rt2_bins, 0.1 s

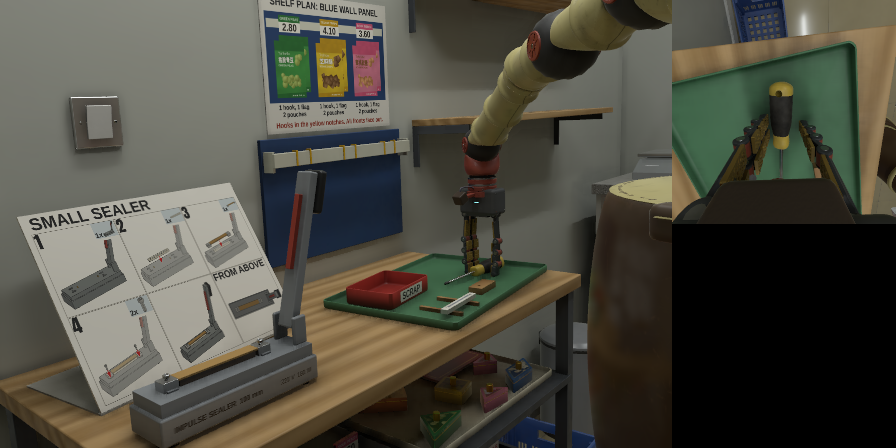R 817 -250 26, -1 1 -100, -95 -31 1, 48. Camera -318 636 380, 90 -41 -17, -42 -90 -5

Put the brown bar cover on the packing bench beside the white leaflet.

0 128 128 142 128 128 128 184
